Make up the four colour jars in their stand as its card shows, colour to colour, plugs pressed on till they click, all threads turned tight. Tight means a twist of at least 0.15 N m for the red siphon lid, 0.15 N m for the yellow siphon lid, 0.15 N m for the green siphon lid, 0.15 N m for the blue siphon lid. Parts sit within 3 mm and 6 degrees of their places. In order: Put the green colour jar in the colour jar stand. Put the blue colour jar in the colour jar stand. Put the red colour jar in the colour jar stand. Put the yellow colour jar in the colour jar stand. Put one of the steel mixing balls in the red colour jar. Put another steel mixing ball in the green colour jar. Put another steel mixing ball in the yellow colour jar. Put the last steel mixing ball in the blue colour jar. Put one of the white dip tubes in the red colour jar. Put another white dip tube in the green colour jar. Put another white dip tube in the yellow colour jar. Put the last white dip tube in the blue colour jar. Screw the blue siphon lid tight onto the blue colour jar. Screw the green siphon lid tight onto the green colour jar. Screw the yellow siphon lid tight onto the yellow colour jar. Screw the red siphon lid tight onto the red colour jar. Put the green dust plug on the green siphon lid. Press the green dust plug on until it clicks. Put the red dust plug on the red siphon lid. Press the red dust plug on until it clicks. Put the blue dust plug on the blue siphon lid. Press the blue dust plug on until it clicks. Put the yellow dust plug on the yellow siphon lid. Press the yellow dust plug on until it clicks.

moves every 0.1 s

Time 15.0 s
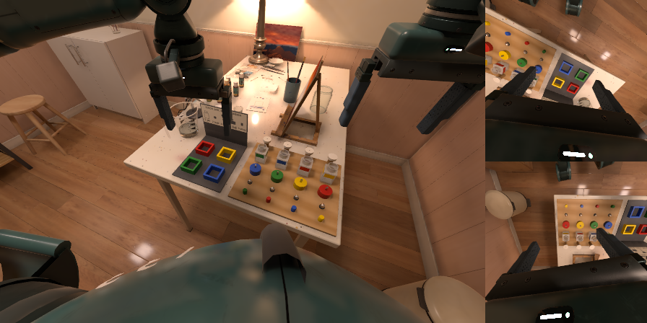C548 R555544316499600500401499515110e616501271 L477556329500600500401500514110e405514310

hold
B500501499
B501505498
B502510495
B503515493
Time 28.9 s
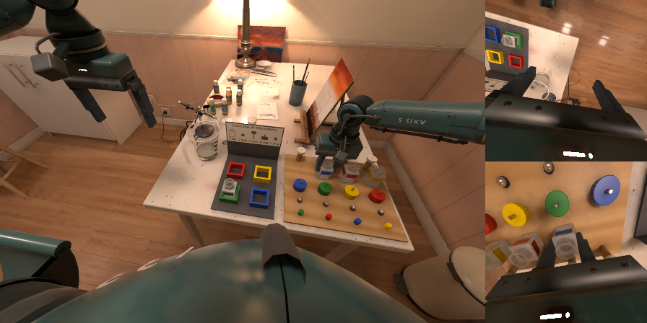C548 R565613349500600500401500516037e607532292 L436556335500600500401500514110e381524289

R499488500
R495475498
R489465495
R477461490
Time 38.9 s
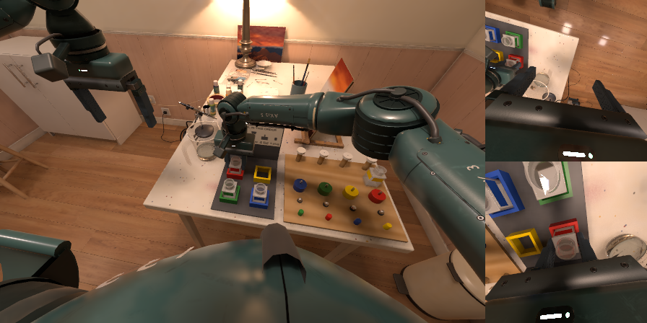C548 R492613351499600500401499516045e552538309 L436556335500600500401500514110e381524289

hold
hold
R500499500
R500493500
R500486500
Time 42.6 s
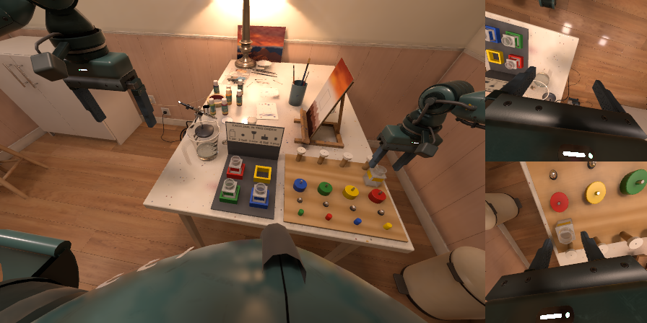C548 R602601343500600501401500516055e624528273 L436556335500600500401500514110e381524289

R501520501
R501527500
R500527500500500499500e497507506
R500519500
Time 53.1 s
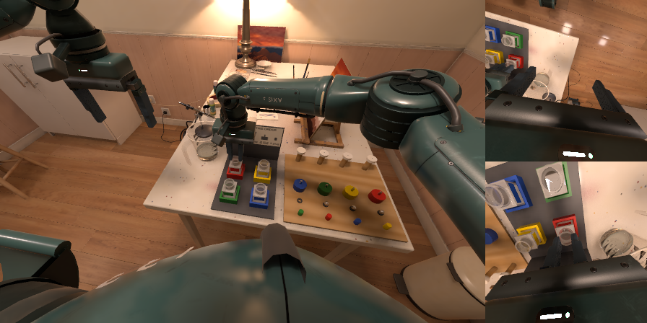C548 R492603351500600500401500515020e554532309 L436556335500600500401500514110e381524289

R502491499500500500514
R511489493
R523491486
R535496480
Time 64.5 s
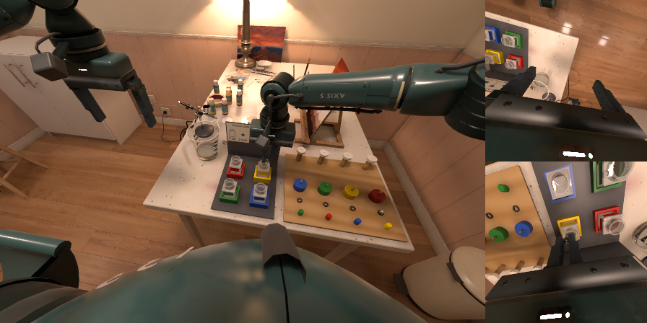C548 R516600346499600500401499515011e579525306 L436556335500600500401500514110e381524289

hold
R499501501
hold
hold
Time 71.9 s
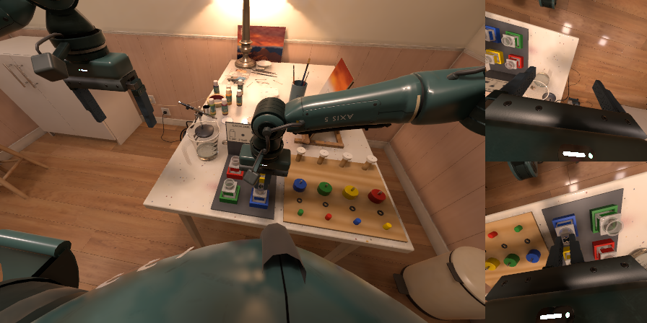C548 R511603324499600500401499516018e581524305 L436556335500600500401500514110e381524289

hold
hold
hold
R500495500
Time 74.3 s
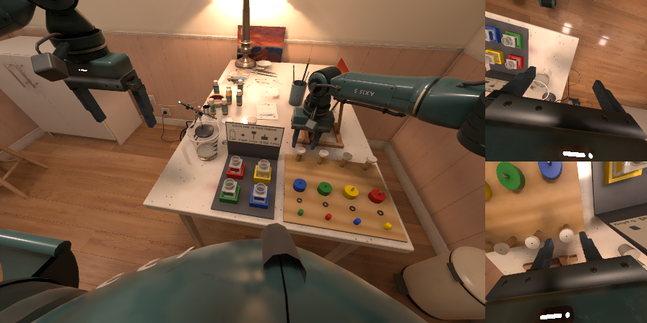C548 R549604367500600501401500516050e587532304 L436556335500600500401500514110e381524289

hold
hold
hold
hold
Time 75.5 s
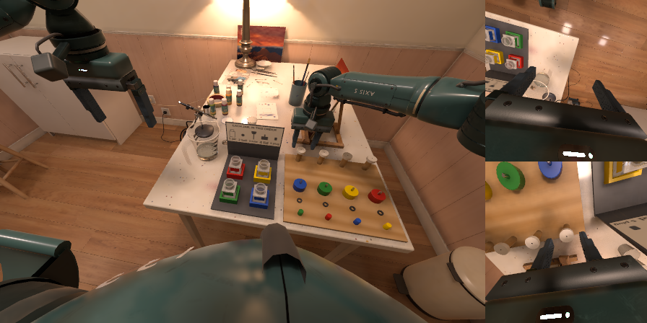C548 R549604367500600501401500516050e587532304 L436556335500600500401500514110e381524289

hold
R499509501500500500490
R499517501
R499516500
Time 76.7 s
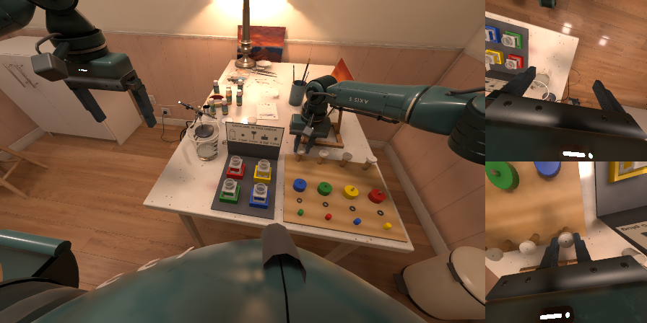C548 R548609367500600501401500516029e586535304 L436556335500600500401500514110e381524289

R500491500
R500481500
R500472500
R498468497
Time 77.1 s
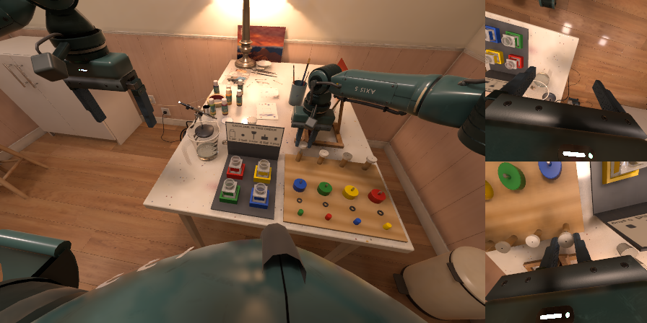C548 R548601367500600501401500516029e587532304 L436556335500600500401500514110e381524289

R490470486
R479475474e508479494
R465481472e499480497
R455485477
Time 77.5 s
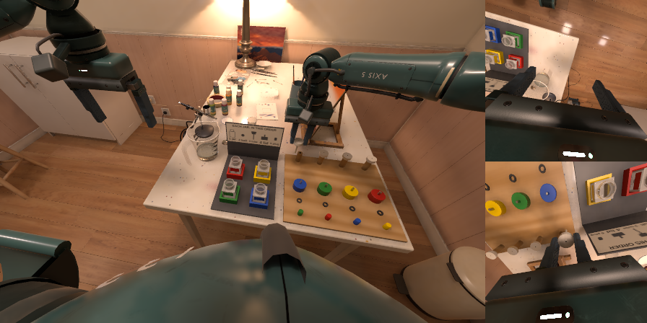C548 R540592359500600501401500516029e589524302 L436556335500600500401500514110e380524289

R446490484
R444493489
R443497493
R443500495
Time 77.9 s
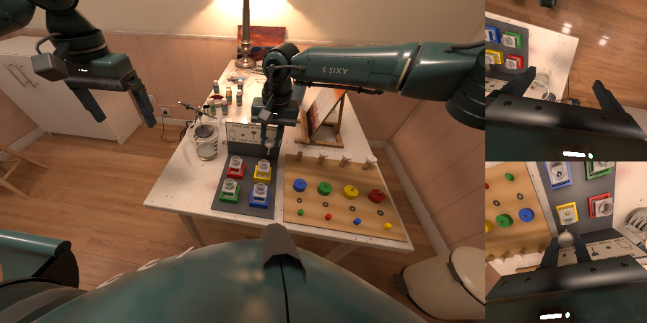C548 R515589353500600500401500516029e576522306 L436556335500600500401500514110e381524289

R444502497500499501500
R447504498
R457505497
R470505497
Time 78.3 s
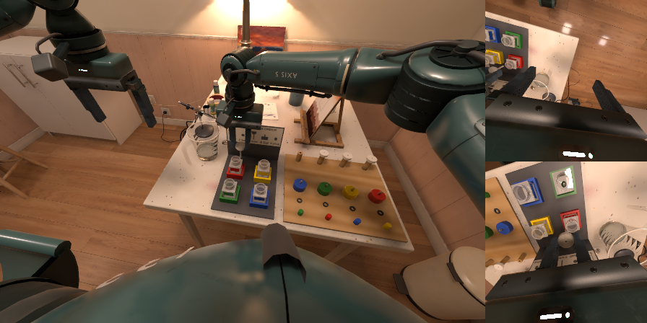C548 R496590351499600500401499515029e559524308 L436556335500600500401500514110e381524289

R485503499
hold
hold
hold
hold
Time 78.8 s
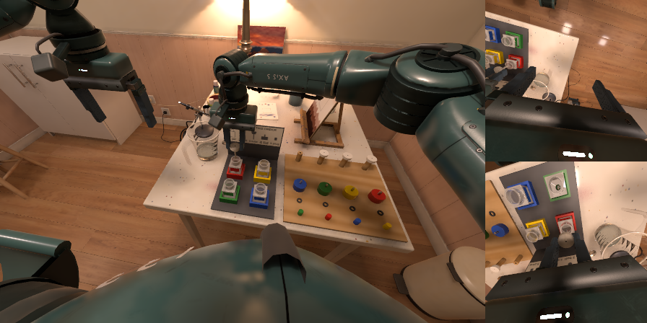C548 R492591351499600500401499515029e555525309 L436556335500600500401500514110e381524289

R500509501
R500518502
R500524502
R500524501
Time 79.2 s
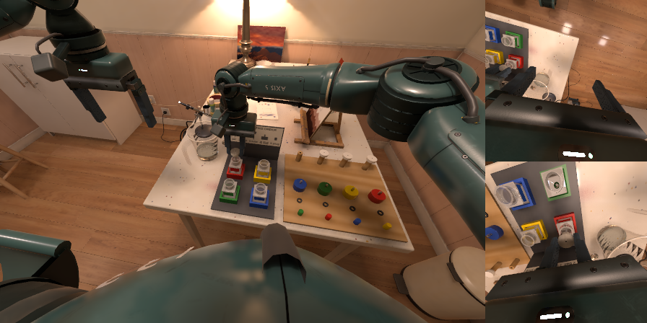C548 R492598351499600500401499515029e555529309 L436556335500600500401500514110e381524289

R500521500
R500514500
R500508500
R500504500500500500512
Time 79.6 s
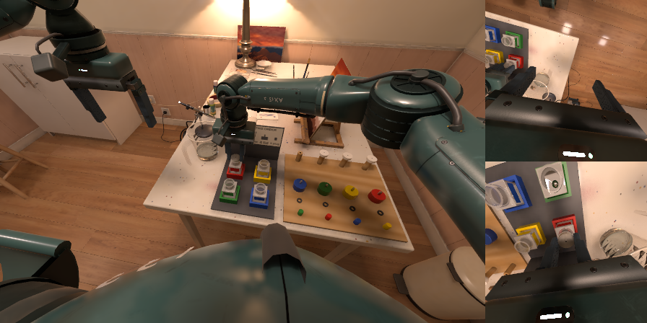C548 R492603351499600500401499515029e554532309 L436556335500600500401500514110e381524289

hold
hold
hold
R500499500
R500495500
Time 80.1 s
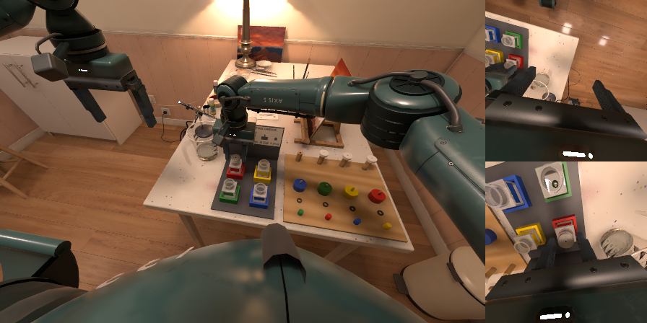C548 R492604351499600500401499515041e554532309 L436556335500600500401500514110e381524289

R502490500500500500510
R514488500e512488500
R527489501
R540493502
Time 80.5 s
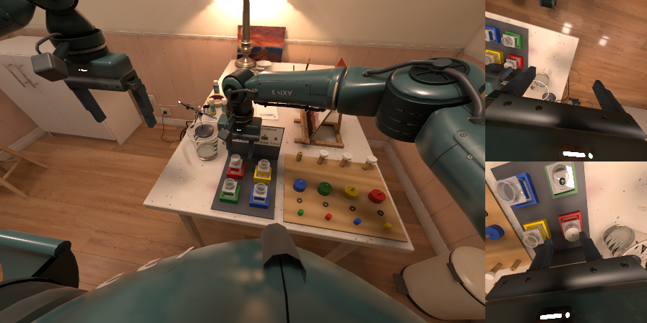C548 R496600351499600500401499515051e559528309 L436556335501600500401500514110e381524289

R548497502
R552500503
R554502504
R553503504500500499500
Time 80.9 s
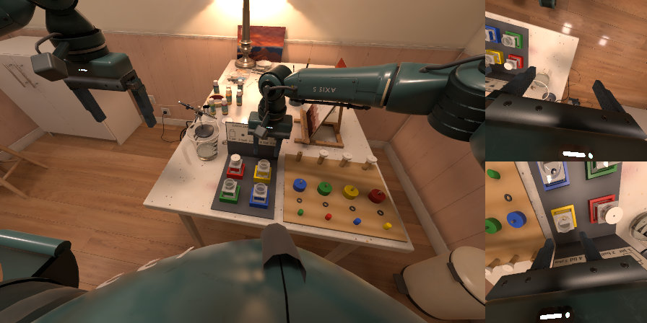C548 R519599353499600500401499515051e577527307 L436556335501600500401500514110e381524289

R553504504
R552504506
R552505507e528500488
R552506508
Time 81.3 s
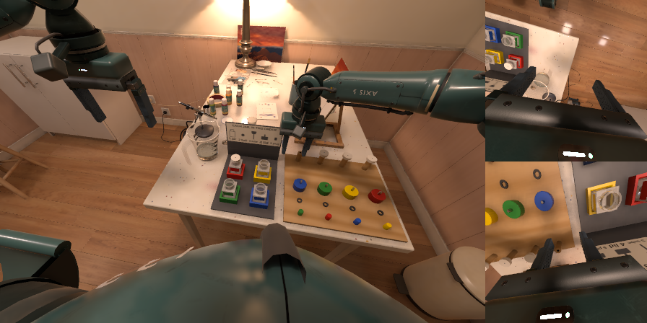C548 R541601356500600500401499515051e591527302 L436556335501600500401500514110e381524289

R551506509
R550507511
R545507513
R534506513
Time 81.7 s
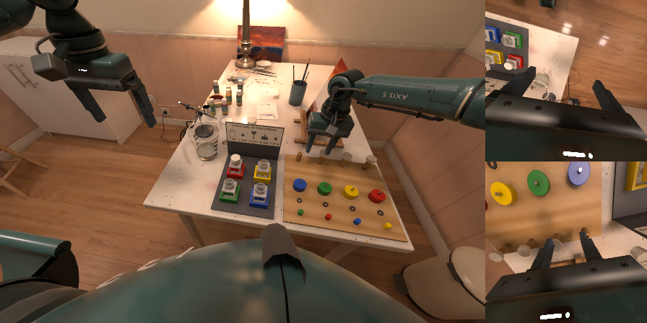C548 R561603361500600500401500515051e599530298 L436556335501600500401500514110e381524289

R523504511
R511502507
hold
hold
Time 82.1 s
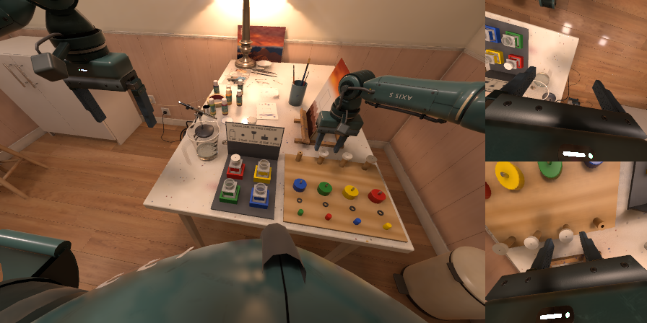C548 R567605364500600500401500515051e599532298 L436556335500600500401500514110e381524289

R499500500500501500500
R500500500
R500501500500500500490
R500508500
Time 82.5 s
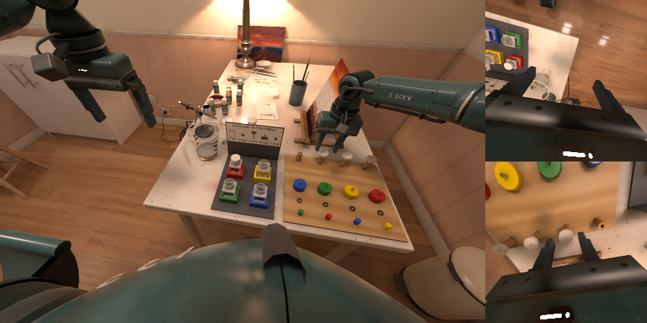C548 R567605364500600500401500516045e599532298 L436556335500600500401500514110e381524289

R500514500
R500513500
R500506500
R500502500
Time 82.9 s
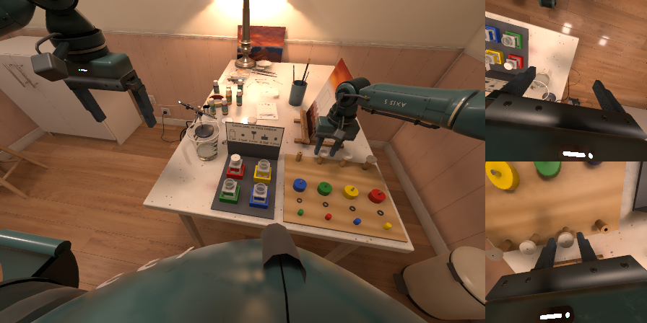C548 R567609364500600500401500516041e599534298 L436556335500600500401500514110e381524289

hold
R500500500500500500484
R500500500
hold
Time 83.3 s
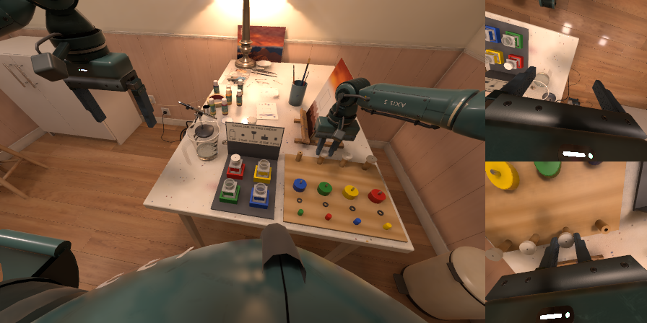C548 R567609364500600500401500516029e599534298 L436556335500600500401500514110e381524289

hold
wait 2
R500495500
R500486500
R500476500
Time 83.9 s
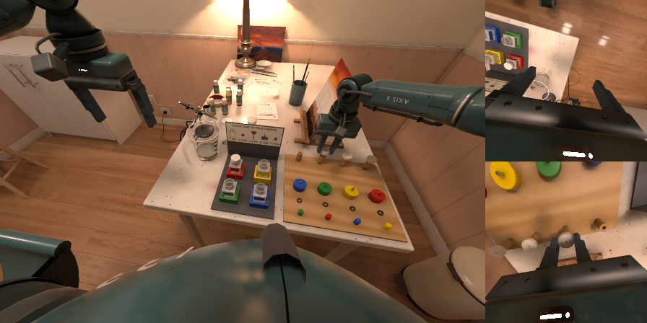C548 R567606364500600500401500516029e599533298 L436556335500600500401500514110e381524289

R500469500
R492470496
R477476490e498481498
R463483484e494483501
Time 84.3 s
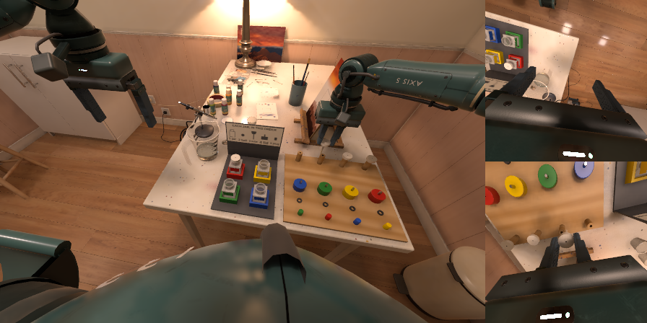C548 R563595362500600501401500516029e599526297 L436556335500600500401500514110e380524289

R453488480
R448492478
R447494477
R447495477
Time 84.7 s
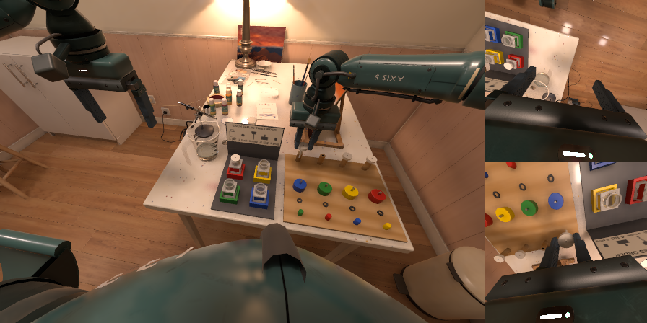C548 R540591352500600500401500516029e594522299 L436557335500600500401500514110e381524289

R447496477
R446497477
R446497477e470491510
R447498477e469492509
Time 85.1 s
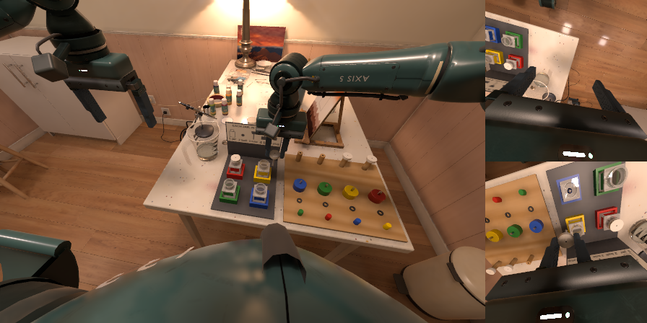C548 R518590341500600500401500516029e583519303 L436557335500600500401500514110e381524289

R447499478
R447500478
R448501478
R455502480
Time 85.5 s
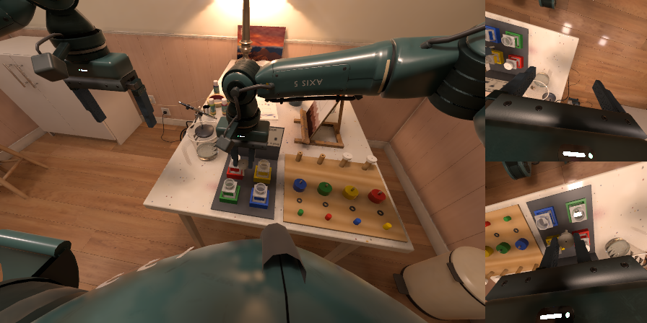C548 R496590332500600500401500516029e568518307 L436556335500600500401500514110e381524289

R466503485
R479503491
hold
R498500500
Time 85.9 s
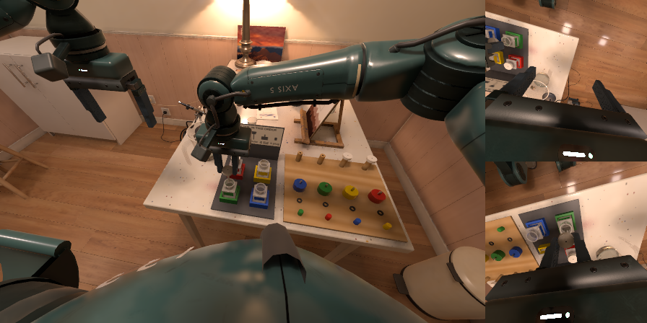C548 R489591328499600500401500516029e560519307 L436556335500600500401500514110e381524289

hold
hold
R501509500501500500500
R501518500
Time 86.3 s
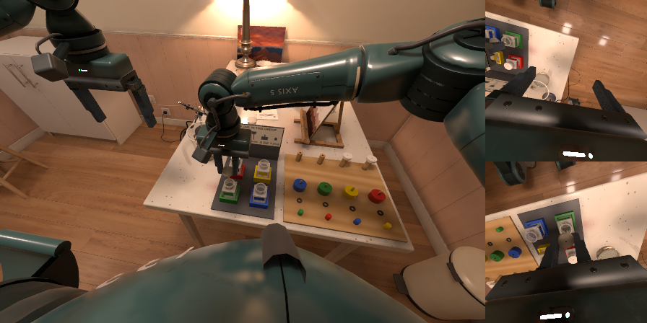C548 R489593328499600500401499516029e560520308 L436556335500600500401500514110e381524289

R500524500
R500524500
R500520501
R500514500
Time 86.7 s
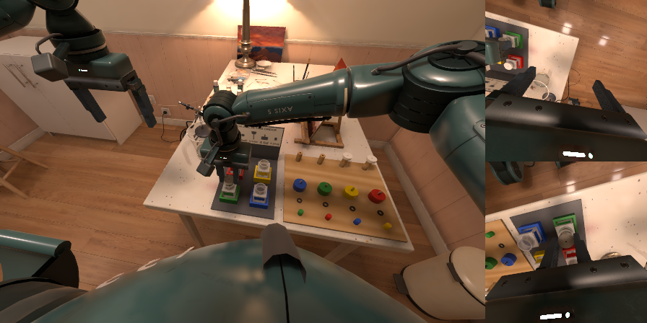C548 R489602328499600500401499516029e559525308 L436556335500600500401500514110e381524289

R500508500
R500504500500500500512
hold
hold
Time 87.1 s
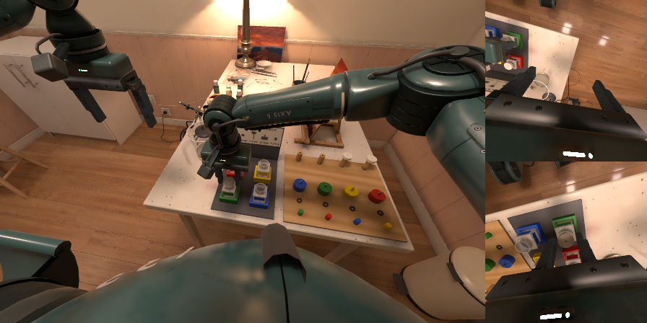C548 R489604328499600500401499516041e559526309 L436556335500600500401500514110e381524289

hold
hold
R500495500
R502491501500500500510
R514488504
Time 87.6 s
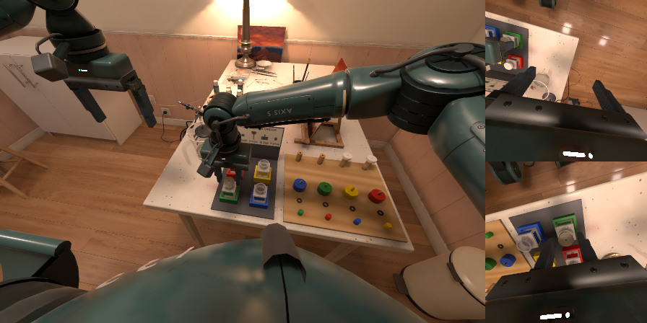C548 R489602328499600500401499516047e559525309 L436556335500600500401500514110e381524289

R528489509e523491497
R541492513e533491495
R549497515
R552500516
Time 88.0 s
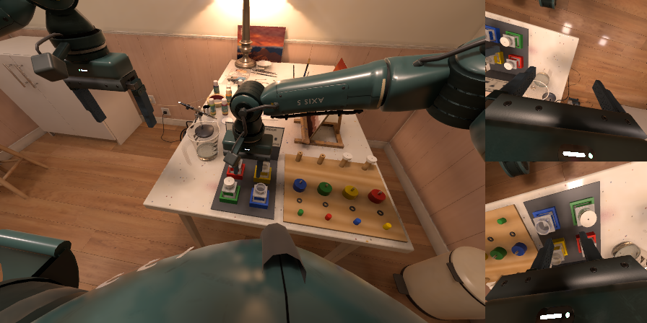C548 R504599333499600501401499516051e572522307 L436556335501600500401501514110e381524289

R553501516
R552501516
R552502516
R552503516
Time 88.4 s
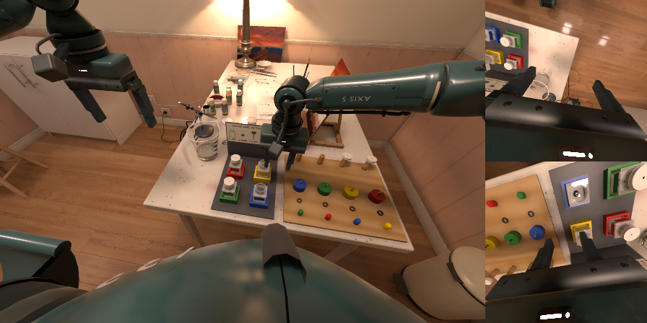C548 R523599340499600501401499516051e588523302 L436557335501600500401500514110e381524289

R552503516e528502486
R552503516e524501487
R552503517
R552504516
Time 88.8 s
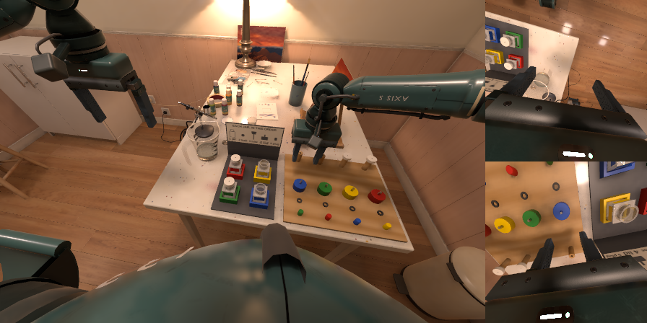C548 R547600348499600501401499516051e600524297 L436557335501600500401501514110e381524289

R552505516
R551505516499501500500
R550505516
R550505516
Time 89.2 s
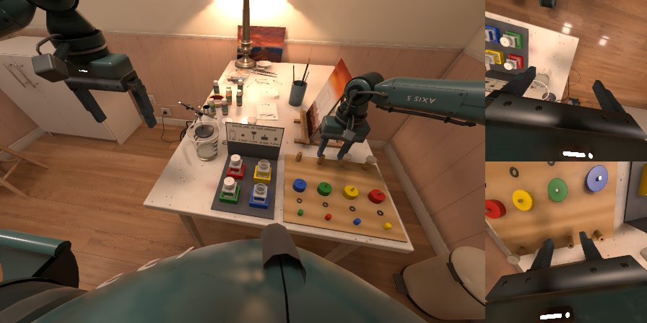C548 R566602354499600500401499516051e606528292 L436557335501600500401500514110e381524289

R547506514
R537505511
R526504508
R513502505
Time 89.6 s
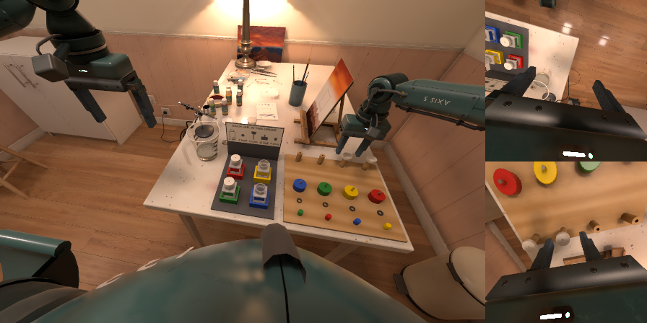C548 R585605361499600500401500516051e608531291 L436557335500600500401500514110e381524289

hold
hold
hold
R500508500500500499490
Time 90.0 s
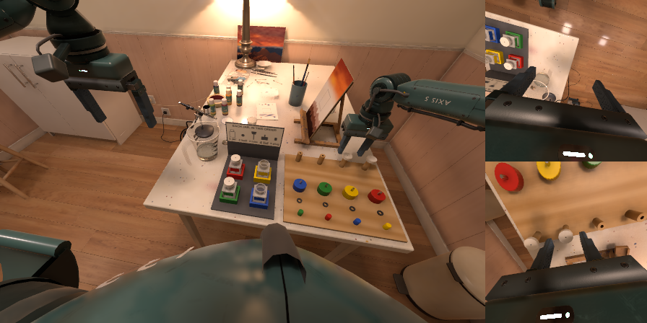C548 R586605361500600500401500516051e608531291 L436557335500600500401500514110e381524289

R501515501
R501514500500500500500
R500507500
hold
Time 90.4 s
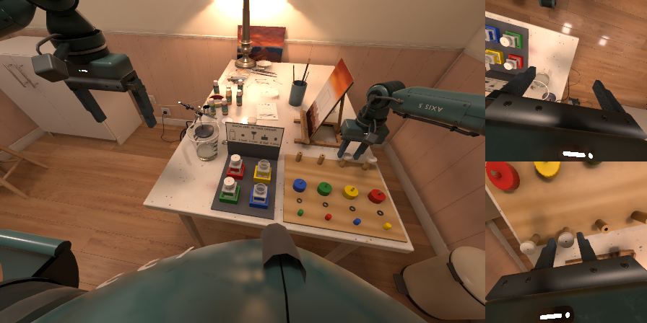C548 R586609361500600500401500516041e608534292 L436557335500600500401500514110e381524289

hold
R500500500500500500484
hold
hold
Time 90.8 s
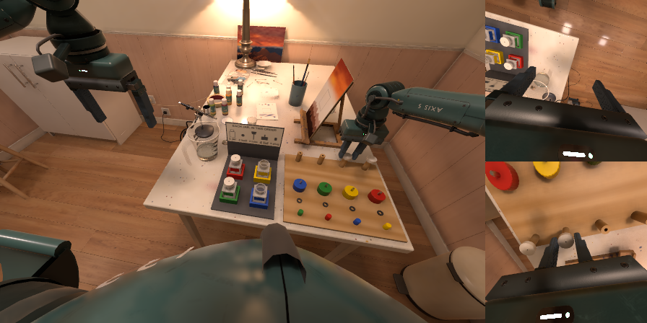C548 R586610361500600500401500516029e608534292 L436557335500600500401500514110e381524289

hold
R500498500
R500490500e500491499
R500481500
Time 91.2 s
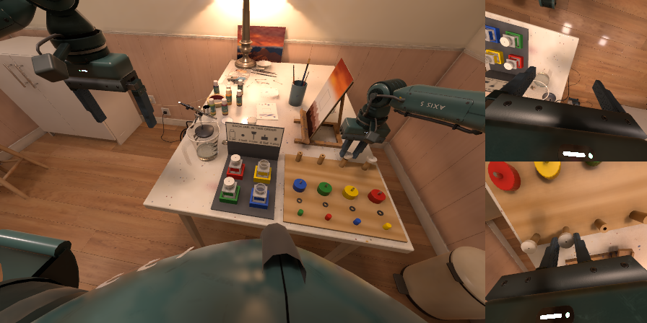C548 R586608361500600500401500516029e608532291 L436557335500600500401500514110e380524289

R500472500
R497469499
R485472497
R469479495
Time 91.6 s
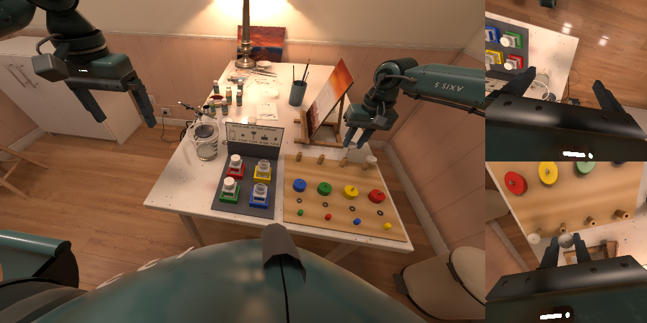C548 R584596361500600501401500517029e608527290 L436557335500600500401500514110e380524289

R455486493
R448489491
R444492491
R443494491e479490513
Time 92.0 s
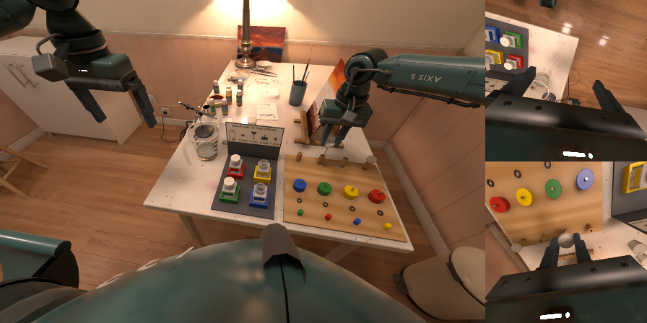C548 R563591357500600500401500517029e603523294 L436557335500600500401500514110e381524289

R444496490
R444496490
R443498490
R443499490
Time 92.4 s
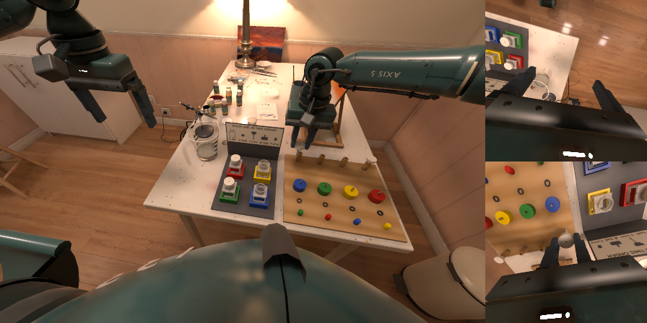C548 R540590352500600500401500517029e592520300 L436557335500600500401500514110e381524289

R445500491
R448501492e468497511
R458503493500499501500
R470503495
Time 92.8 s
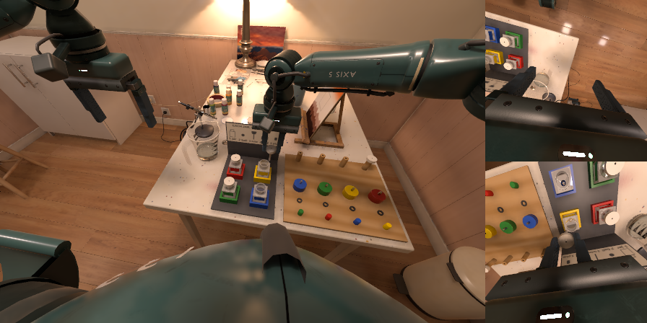C548 R517590348499600500401499516029e579519305 L436556335500600500401500514110e381524289

R485502498
hold
hold
hold
R501509500
